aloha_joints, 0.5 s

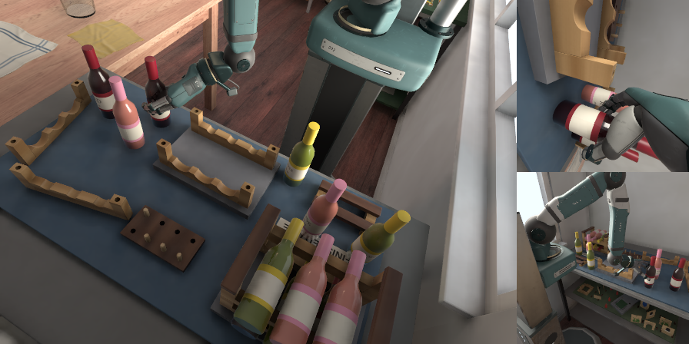R joints 42 52 131 -68 -69, 417 -362 898, 9 -84 -53, 99 10 0, 70, tips 15 4 124, 24 89 125, 7 89 126. Torso joints 718. Base. Camera 839 97 1427, -56 -19 -81, -49 86 13
[0.740, 0.914, 2.287, -1.189, -1.210, 0.73, 0.015, 0.004, 0.124, 0.024, 0.089, 0.125, 0.007, 0.089, 0.126, 0.718, 0.000, 0.000, 0.000]

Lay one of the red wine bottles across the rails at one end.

[0.738, 0.938, 2.277, -1.206, -1.214, 0.73, 0.015, 0.004, 0.124, 0.024, 0.089, 0.125, 0.007, 0.089, 0.126, 0.718, 0.000, 0.000, 0.000]
